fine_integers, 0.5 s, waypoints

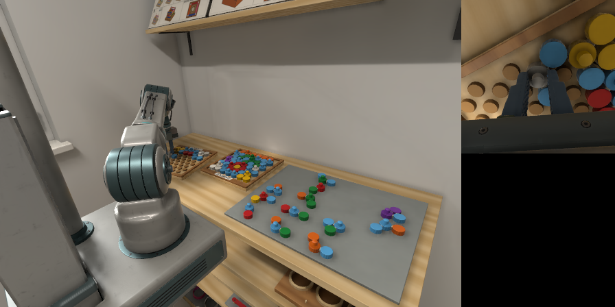R 461 584 43, -1 0 -100, 98 -18 -1, 20. Base. Camera -123 -471 524, 63 66 -41, 69 -72 -9
46121,58364,4306,-24093,-20042,88,2048,0,0,0

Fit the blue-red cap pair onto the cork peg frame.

45788,56273,7224,-24520,-19523,116,2051,2,0,1
